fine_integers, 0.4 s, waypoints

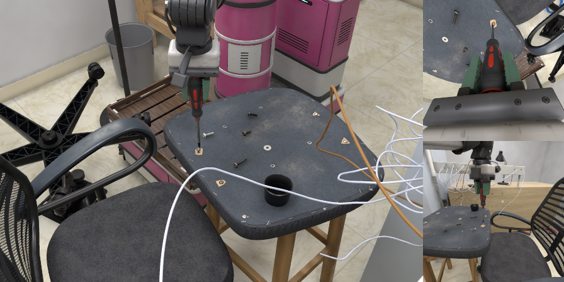R 550 455 843, 0 0 -100, 72 -70 0, 30. Camera 1015 1031 1399, -48 -55 -69, -75 67 -1
55010,45462,84299,28907,12212,-51,3010

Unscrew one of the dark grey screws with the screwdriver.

54921,45334,84361,31327,-2486,40,0
